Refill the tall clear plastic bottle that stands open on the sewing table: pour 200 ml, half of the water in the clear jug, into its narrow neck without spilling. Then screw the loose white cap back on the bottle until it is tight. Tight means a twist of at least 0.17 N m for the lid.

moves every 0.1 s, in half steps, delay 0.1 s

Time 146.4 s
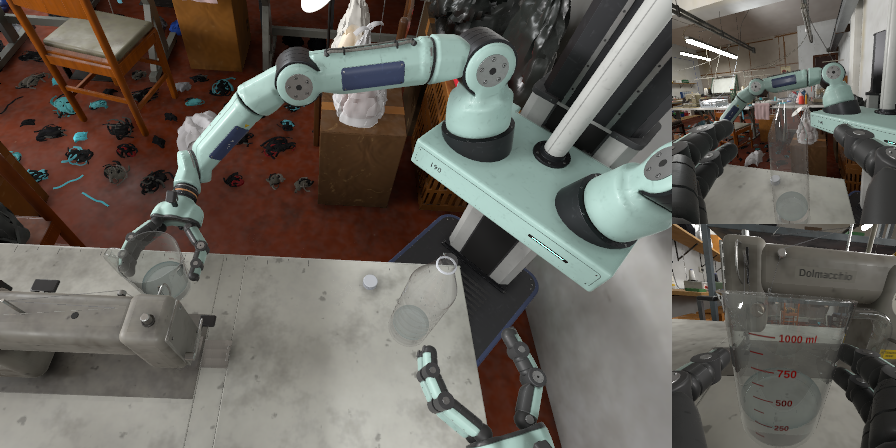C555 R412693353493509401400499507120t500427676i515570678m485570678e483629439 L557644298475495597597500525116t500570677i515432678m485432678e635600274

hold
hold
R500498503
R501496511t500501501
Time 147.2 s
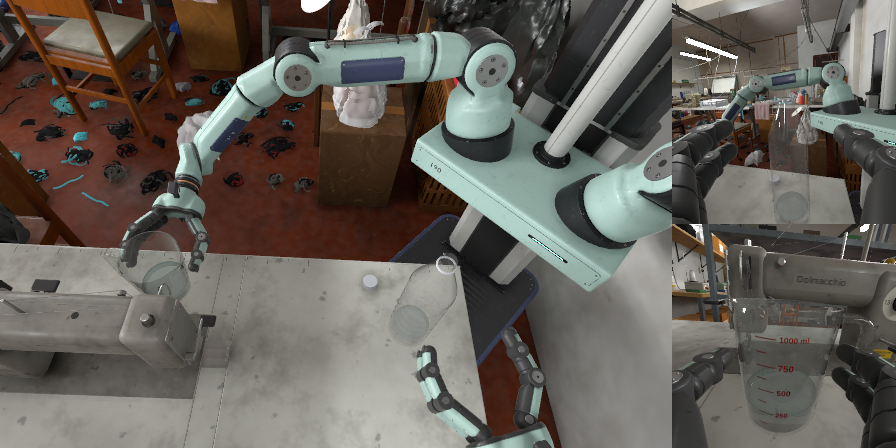C555 R413689360493509401400499507118t500429677i515569678m485570678e482622443 L557644298475495597597500525116t500570677i515432678m485432678e635600274

R505400535500498500500
R514390521503494503500
R528400513506490505500
R555428505514484511500
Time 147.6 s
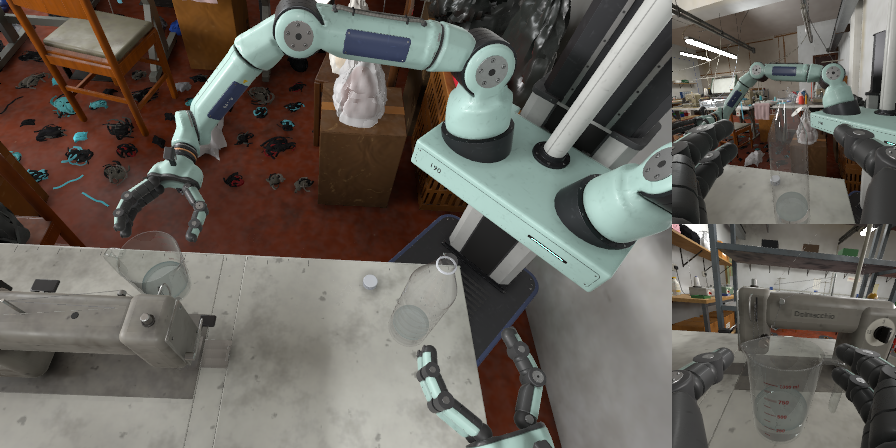C555 R416668366495510401400497505118t500429677i515569678m485570678e484601448 L557644298475495597597500525116t500570677i515432678m485432678e635600274

R582458500522476518500t500501499i500498500m500498500
R606480493528468525500t500504499i500494500m500495500
R618496487533464529500t500508500i500491500m500491500
R625502485533462529500t500510500i500490500m500489500e543406473
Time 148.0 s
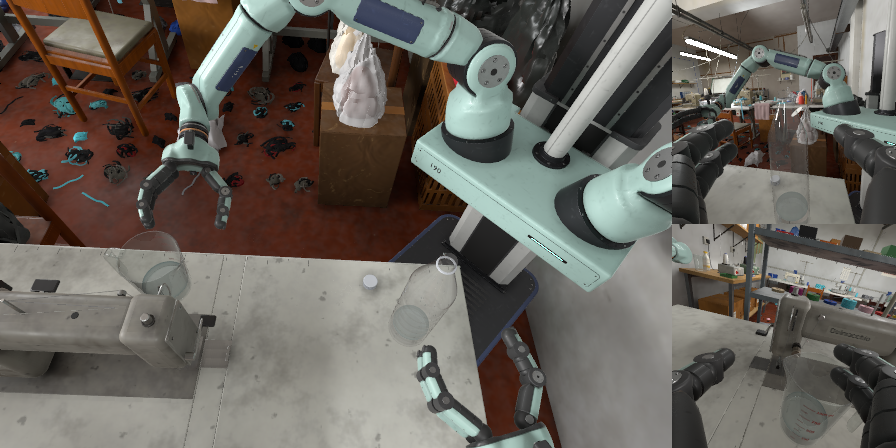C555 R437663365510529405403481484109t500433676i515564678m485565678e491580448 L557644298475495597597500525116t500570677i515432678m485432678e635600274

R628504485534462528500t500509500i500489500m500489500
R628504485536462529500t500506500i500489500m500489500
R628504485536462529500t500505500i500489500m500489500
R629502483535462530500t500506500i500489500m500489500
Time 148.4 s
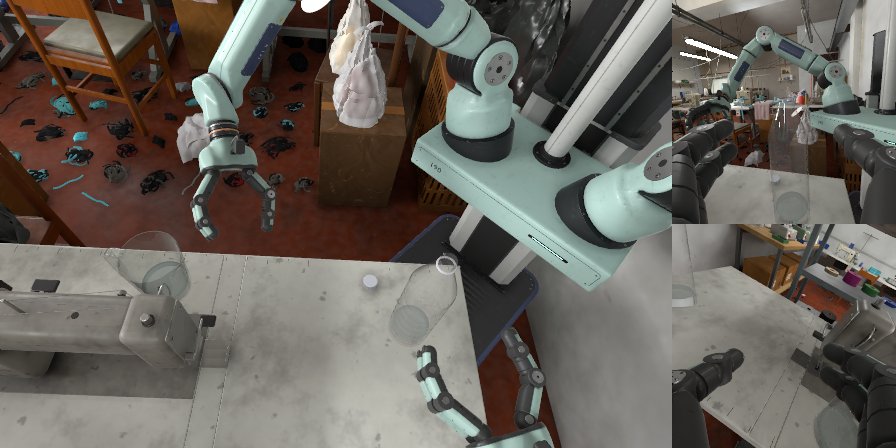C555 R464664363524554419416469455086t500443677i515551678m485551678e503560442 L557644298475495597597500525116t500570677i515432678m485432678e635600274

R631504484536462529500t500507500i500488500m500488500
R631504484536462529500t500508500i500489500m500489500
R629504483537462530500t500509500i500495500m500495500e569438484
R626504483536462529500t500511500i500496500m500496500e561448495
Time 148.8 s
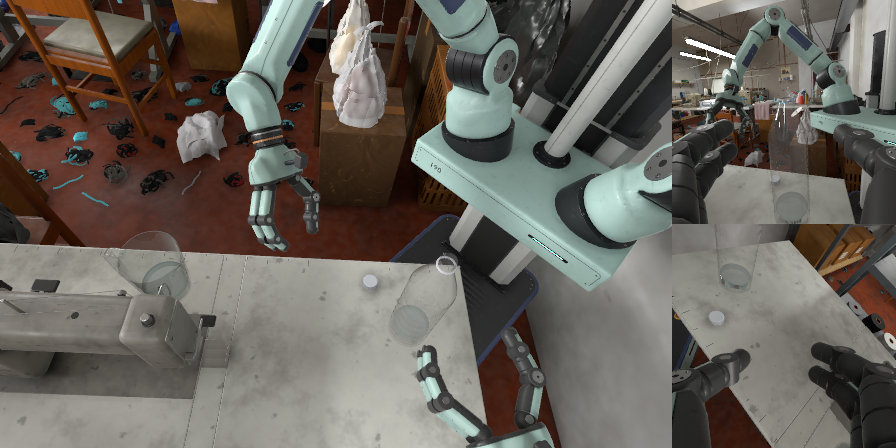C555 R492665361528577442439468428065t500452677i515539678m485539678e518545438 L557644298475495597597500525116t500570677i515432678m485432678e635600274

R623504484533464529500t500501500i500499500m500499500e557458489
R616504483532468528500t500506499i500492499m500492499e553464479 L500500500
R608504484530470527500t500502500i500499500m500498500e552470467
R597514485528470525500t500505500e546480449
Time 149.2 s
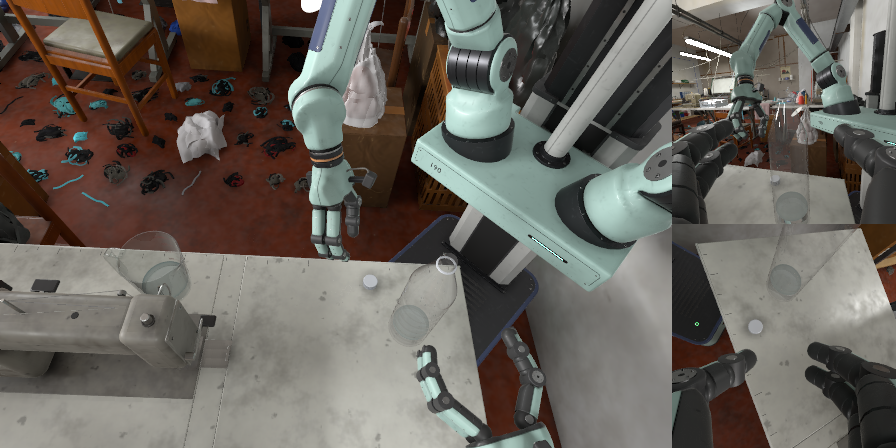C555 R516667358521592467464476410053t500459676i515534678m485534678e529537435 L557644298475495597597500525116t500570677i515432678m485432678e635600274

R584536488531470525500t500503500i500499500m500499500e536494426
R563560489531470525500t500500501i500501500m500502500e530510401
R535584492528470525500t500501500e530526380
R514590496525474523500
